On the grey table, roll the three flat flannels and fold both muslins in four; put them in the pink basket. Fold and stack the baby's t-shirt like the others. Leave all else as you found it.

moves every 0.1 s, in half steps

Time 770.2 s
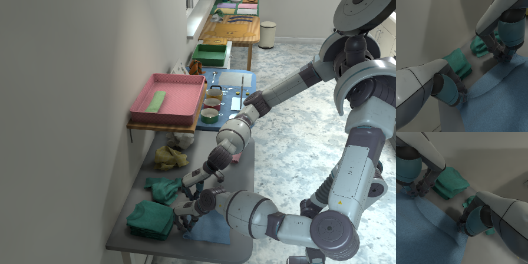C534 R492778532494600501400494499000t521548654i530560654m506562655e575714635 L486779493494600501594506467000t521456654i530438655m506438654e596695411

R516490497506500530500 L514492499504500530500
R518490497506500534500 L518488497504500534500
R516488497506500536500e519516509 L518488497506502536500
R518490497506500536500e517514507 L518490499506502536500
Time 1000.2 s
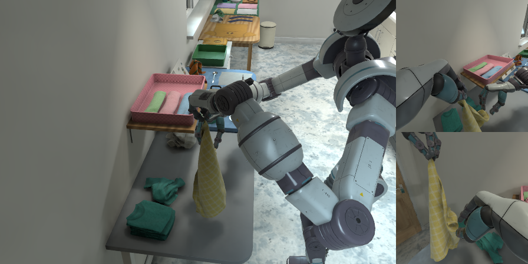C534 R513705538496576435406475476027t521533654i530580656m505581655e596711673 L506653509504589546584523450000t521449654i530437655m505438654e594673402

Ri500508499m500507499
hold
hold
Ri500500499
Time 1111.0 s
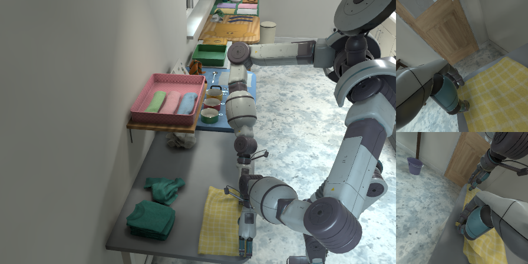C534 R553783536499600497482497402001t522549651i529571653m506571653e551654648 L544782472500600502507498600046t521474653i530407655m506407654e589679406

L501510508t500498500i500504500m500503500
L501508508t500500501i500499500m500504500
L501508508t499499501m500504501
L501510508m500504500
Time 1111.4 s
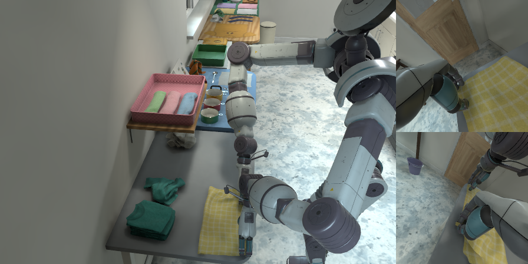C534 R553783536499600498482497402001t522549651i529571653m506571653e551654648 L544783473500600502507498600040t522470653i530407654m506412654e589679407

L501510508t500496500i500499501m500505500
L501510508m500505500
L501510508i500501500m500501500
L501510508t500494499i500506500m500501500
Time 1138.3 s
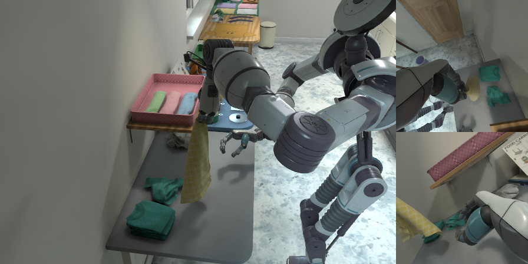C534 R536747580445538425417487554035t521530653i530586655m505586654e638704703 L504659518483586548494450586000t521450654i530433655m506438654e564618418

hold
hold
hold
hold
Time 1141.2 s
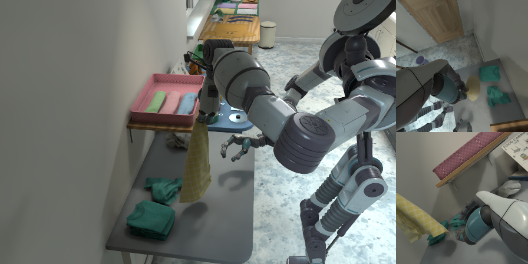C534 R536745568440533427421489560029t521533653i530582654m506584654e641718692 L504659517483586548494450586000t521450654i530433655m506438654e564619418

R497492452494508502500t500499500i500501500m500499500
R499494452494508502500t500498501
R499492452494508502500
R499492452496508502500e486538449
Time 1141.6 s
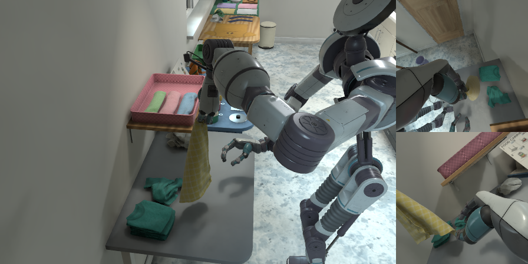C534 R535743558436530429424490564030t521533653i530583654m506583654e639727682 L504659518483586548494450586000t521450654i530433655m506438654e563619418

R499492450496508500500e484536447
R499492450494508500500e486536445
R499494450494508502500e492536442
R499494452494508502500e492536442
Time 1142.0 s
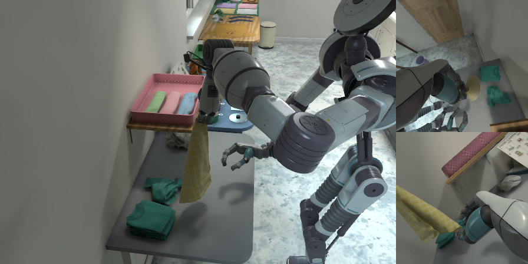C534 R535742548432526432428492569030t521533654i530583654m506583654e637734671 L504659518483586548494450586000t521450654i530433655m506438654e564619418

R499492452494508502500e492534440
R499494450496508500500e492532440
R497492450496508500500e492530438
R499492450494508502500e494528438
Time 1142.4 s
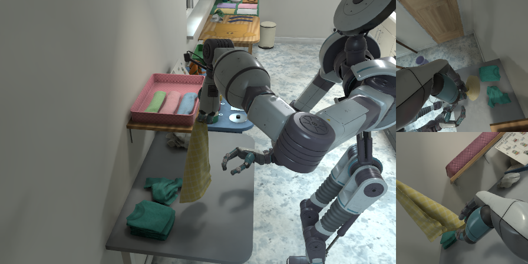C534 R534740538428524435432494573030t521533654i530583654m506583654e635741659 L504659518483586548494450586000t521450654i530433655m506438654e564618418

R499494452494506502500
R499492456496506502500
R498494472496504500500
R501500488498502500500
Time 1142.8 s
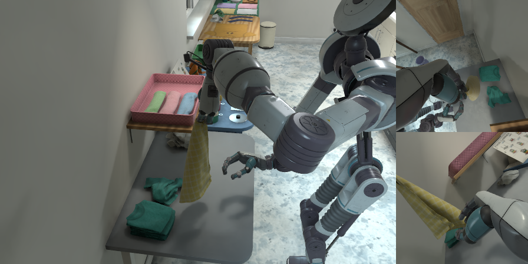C534 R534739531425521437435495576030t521533654i530583654m506583654e634745648 L504659517483586548494450586000t521450654i530433655m506438654e564618418

R500500500
hold
R498498500t500501499i500499500m500499500
R486500501498492500500t500504499m500499500
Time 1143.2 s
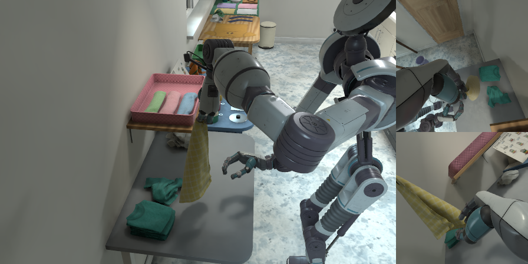C534 R534739531426521437434495575029t521534653i530583654m506583654e635745648 L504659518483586548494450586000t521450654i530433655m506438654e564619418

R474500502496482500500t500507499i500497500e473478538
R468500506496478498500t500499500i500501500m500501500
R468500506496476498500t500502500i500498500m500499500e483478541
R468500504496476500500t500497500i500500501m500499500e502486530
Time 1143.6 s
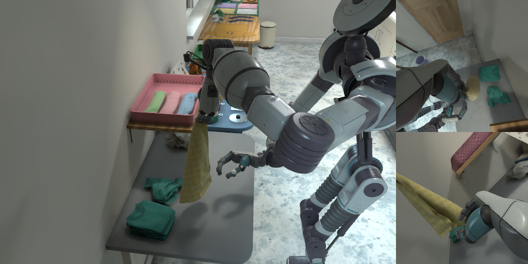C534 R527739531436519425424497565025t521537653i530581655m506582654e630741655 L503659518483586548494450586000t521450654i530433655m506438654e564619418

R470500504496476500500i500499500e510492523
R470500504496478500500t500498501e509494519
R468502506496478500500e507494516
R466502506496476500500i500501500e503494514
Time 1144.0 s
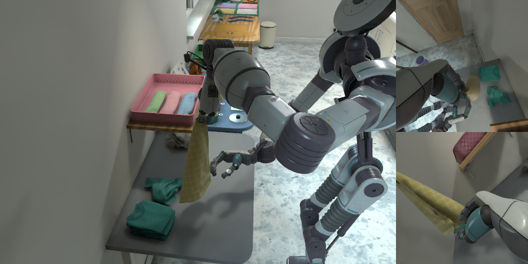C534 R522738531448516416415499552026t521534654i530581654m506582654e631740659 L504659517483586549494450586000t521450654i530433655m506438654e564619418

R468500504496476500500e499492512
R472502502496476498500e495494510
R474498500496478500500e490494507
R480502495e492500497
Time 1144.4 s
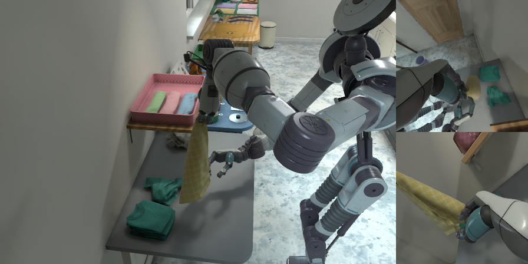C534 R517739531462514408407500538027t521535654i530582655m506582654e630739660 L504659518483586548494450586000t521450654i530433655m506438654e564619418

R483502491e497506484
R489502485e497508480
R493502482e495508482
R495504484e493506484
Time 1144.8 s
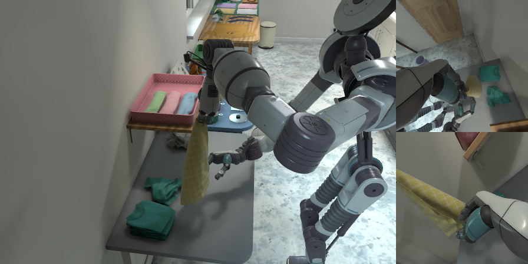C534 R514739528463514408407500538027t521535654i530582655m506582654e629740657 L504659517483586548494450586000t521450654i530433655m506438654e564619418

R493504484e493504484
R493502482e491504485
R493502482e491504485
R495504482e493506484
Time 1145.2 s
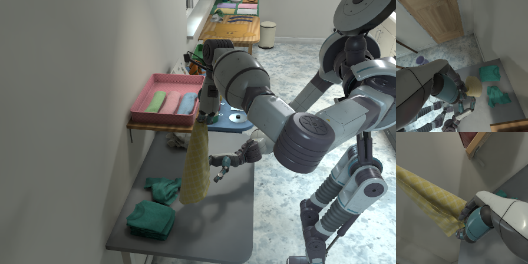C534 R513740524463514408407500538027t521535654i530582655m506582654e627741654 L504659518483586548494450586000t521450654i530433655m506438654e563619418

R493500482e493504484
R495502482e493504484
R493502484e493504486
Re495502492
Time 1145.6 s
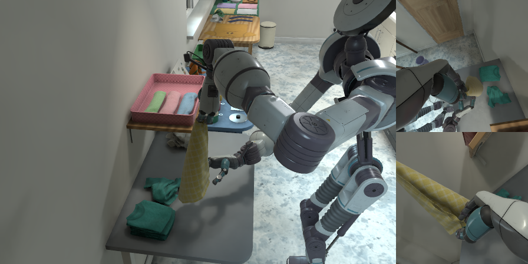C534 R512740521463514408407500538027t521535654i530582655m506582654e626742651 L504659518483586548494450586000t521450654i530433655m506438654e564619418

hold
R500500500
hold
hold
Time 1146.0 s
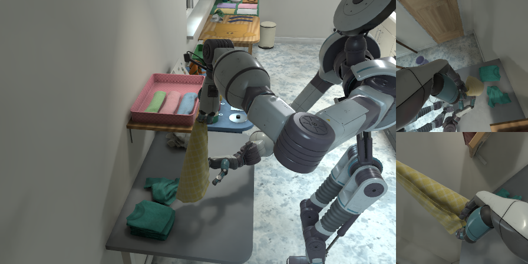C534 R512740521463514408407500538027t521535654i530582655m506582654e626742650 L504659518483586548494450586000t521450654i530433655m506438654e564619418

hold
hold
hold
hold
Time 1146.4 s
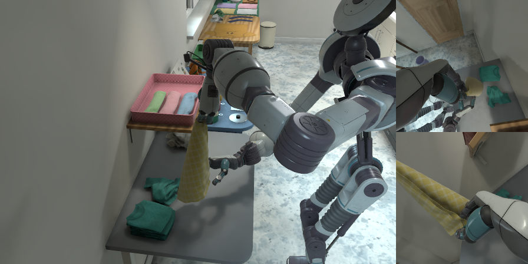C534 R512740521463514408407500538027t521535654i530582655m506582654e626742650 L504659518483586548494450586000t521450654i530433655m506438654e564619418

hold
hold
hold
hold
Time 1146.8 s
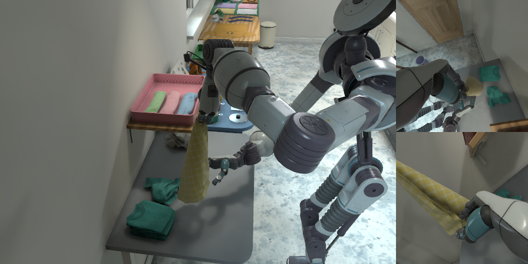C534 R512740521463514408407500538027t521535654i530582655m506582654e626742650 L504659518483586548494450586000t521450654i530433655m506438654e564619418

hold
hold
hold
hold
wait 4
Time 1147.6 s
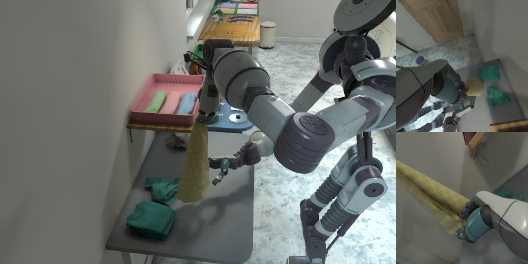C534 R512740521463514408407500538027t521535654i530582655m506582654e626742650 L504659518483586548494450586000t521450654i530433655m506438654e564619418

Rt500502500
R500502500t500504500i500496500m500497501
R498504500t500503499i500499500m499500500
Rt500507498i500495499m500498499
Rt500503500i500497500m500497500
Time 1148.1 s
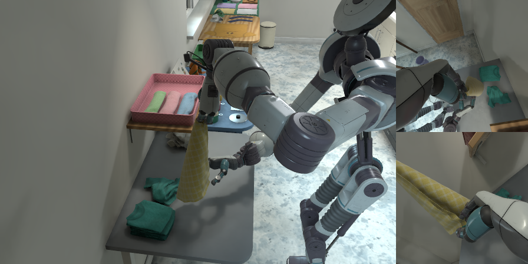C534 R511741521463514408407500538020t522539653i530579654m506580654e626742650 L504659518483586548494450586000t521450654i530433655m506438654e564619418

Rt500502500i500496500m500496500
Rt500501501i500496501m500496501
Rt500503500i500495500m500495500
Rt500503500i500494500m500495500
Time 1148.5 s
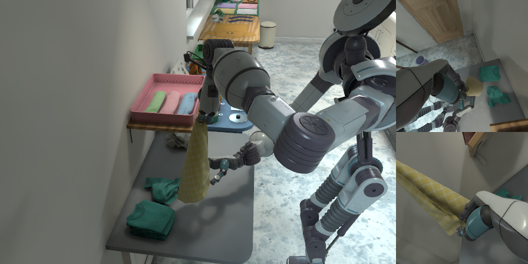C534 R511741521463514408407500538012t522542653i530574655m506575655e626742650 L504659518483586548494450586000t521450654i530433655m506438654e564619418

Rt500504500i500494500m500494500
Rt500504500i500494500m500495500
Rt500504500i500494500m500495500
Rt500504500i500493499m500494500
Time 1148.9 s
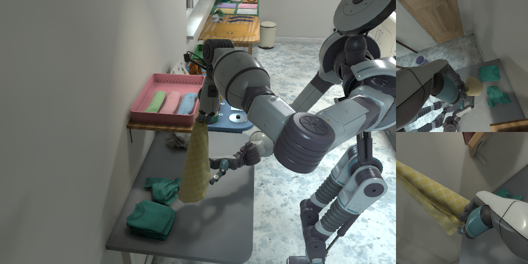C534 R511741521463514408407500538001t522546653i530567655m506568655e626742650 L504659518483586548494450586000t521450654i530433655m506438654e564619418

Rt500505500i500494499m500494500
Rt500504500m500494500
Rt500508498i499493498m500497498
Rt501515495i499488496m501494497
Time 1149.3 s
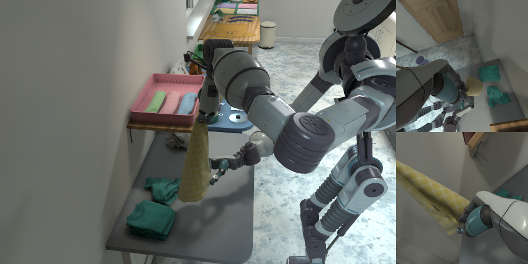C534 R511741521463514408407500538000t522545655i530565655m505564655e626742650 L504659518483586548494450586000t521450654i530433655m506438654e564619418

Rt501521493i499486495m501493496
hold
hold
hold
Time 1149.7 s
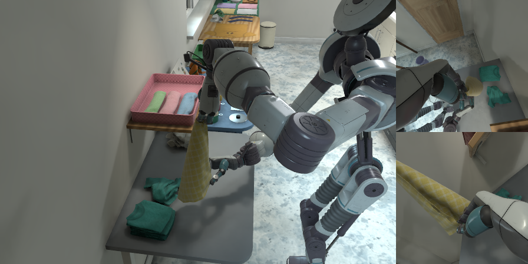C534 R511741521463514408407500538000t522545654i530563655m506564655e626742650 L504659518483586548494450586000t521450654i530433655m506438654e564619418

hold
hold
R500500502
R502498506
R507496512
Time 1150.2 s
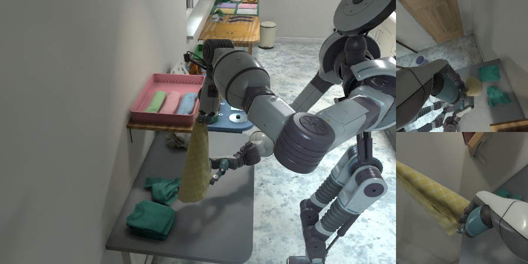C534 R511741521463514408407500538000t522545654i530563655m506564655e626742650 L504659518483586548494450586000t521450654i530433655m506438654e564619418

R507496516
R507498516
R507498516
R507496514500498500500
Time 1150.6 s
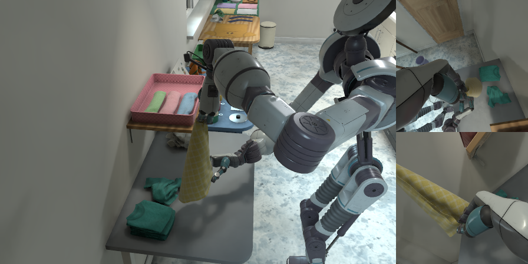C534 R513740524463514408407500538000t522545654i530563655m506564655e628741653 L504659518483586548494450586000t521450654i530433655m506438654e564619418

R507494514
R507496516
R507498516
R507498516
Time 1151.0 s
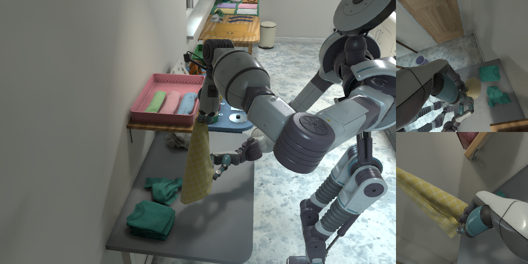C534 R515739527463514408407500537000t522545654i530563655m506564655e629740656 L504659518483586548494450586000t521450654i530433655m506438654e564619418

R507496516
R507496516
R507496516
R507498514
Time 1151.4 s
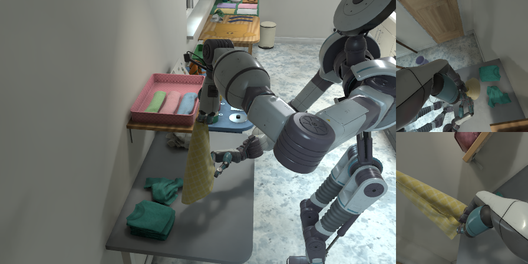C534 R516738530463514408407500537000t522545654i530563655m506564655e631739659 L504659518483586549494450586000t521450654i530433655m506438654e564619418

R505498508
R502498502
hold
hold
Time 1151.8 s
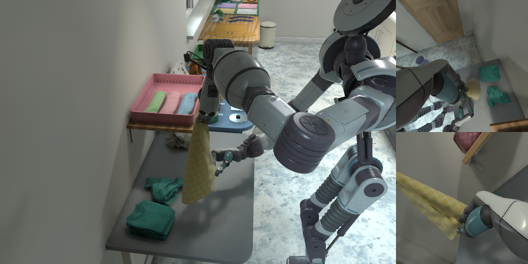C534 R517738532463514408407500537000t522545654i530563655m506564655e632739660 L504659518483586548494450586000t521450654i530433655m506438654e564619418

hold
hold
hold
hold
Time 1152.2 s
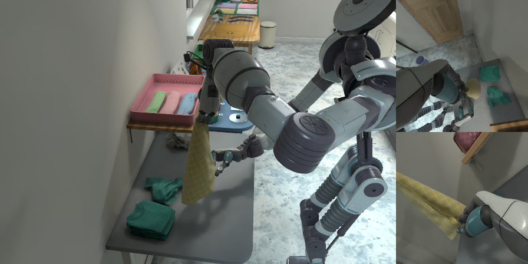C534 R517738532463514408407500537000t522545654i530563655m506564655e632739660 L504659518483586548494450586000t521450654i530433655m506438654e564619418

hold
hold
hold
hold
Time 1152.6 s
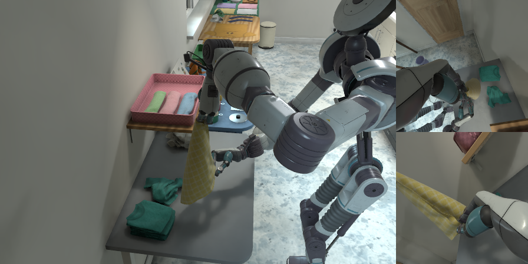C534 R517738531463514408407500537000t522545654i530563655m506564655e632739660 L504659518483586548494450586000t521450654i530433655m506438654e564619418

hold
hold
hold
hold
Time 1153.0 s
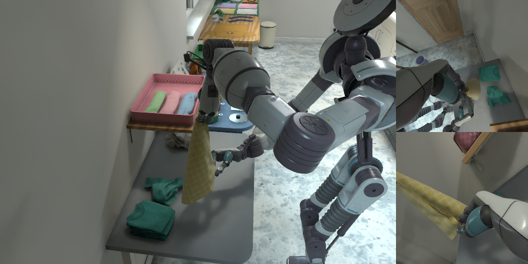C534 R517738531463514408407500537000t522545654i530563655m506564655e632739660 L504659518483586548494450586000t521450654i530433655m506438654e564619418

hold
hold
hold
hold
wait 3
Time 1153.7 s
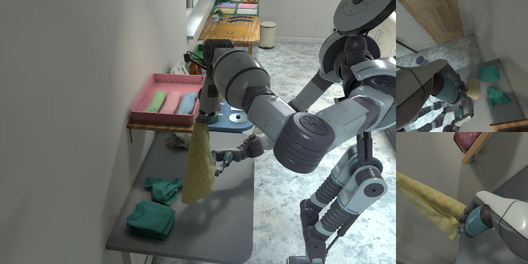C534 R517738531463514408407500537000t522545654i530563655m506564655e632739660 L504659518483586548494450586000t521450654i530433655m506438654e564619418

R506482506510502497500e468474530 L501500482500502500500
R513466511520504495500e443450552 L500500464498504498500
R517454513526504492500e432440557 L499498452498506498500
R519458511527502490500 L499500452500506498500
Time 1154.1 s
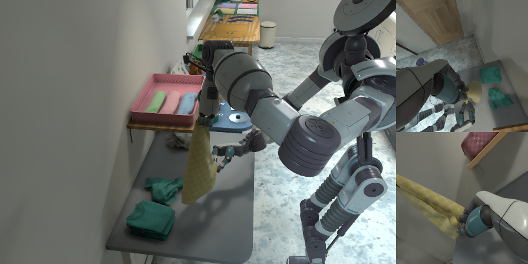C534 R519733533462524411408499539000t522545654i530563655m506564655e624732668 L504659512485586548496451587000t521450654i530433655m506438654e567619415

R519458511527502490500 L501504454500506498500
R517456511528504492500 L501500454498506498500
R517458511528504492500 L501504456498506498500
R513460511528500492500e443454516 L501506458498506498500
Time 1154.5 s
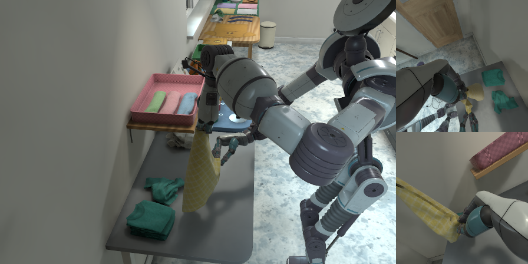C534 R522725536461543418409497541000t522545654i530563655m506564655e613724673 L504659502488587548499451587000t521450654i530433655m506438654e573621409

R509462511524490494500e446442530 L503510460500506498500
R505464514518480499500e455434543 L505512460500504498500
R501466518514476499500e463428551 L507516461500504498500
R499464516514474501500 L509518463500506498500
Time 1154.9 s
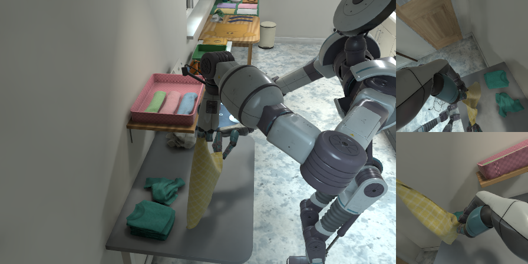C534 R524719539470554422405493531000t522545654i530563655m506564655e604712680 L505662494491587549501451587000t521450654i530433655m506438654e578624405

R497462516514474501500 L509518463500506498500
R499466516514474499500 L509520461500504496500
R499468514512474499500 L507520461502504496500
R497466514512472501500e469412540 L507520463502506498500
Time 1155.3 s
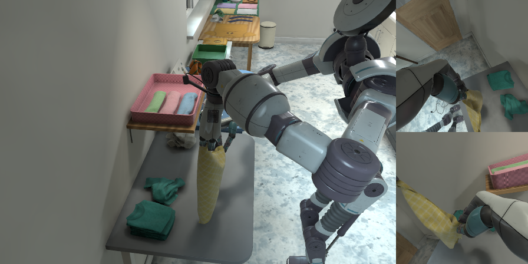C534 R524712542483562423401490514000t522545655i530563655m506564655e598697688 L507666487495587549504451587000t521450654i530433655m506438654e585626401

R497466512512472499500e468408536 L510524465500506498500e533506482
R497462512514476499500e468408528 L512524469500504498500
R501462510516484497500e469420516 L512528473500504498500
R503464510518494495500e466434506 L512534475500506498500
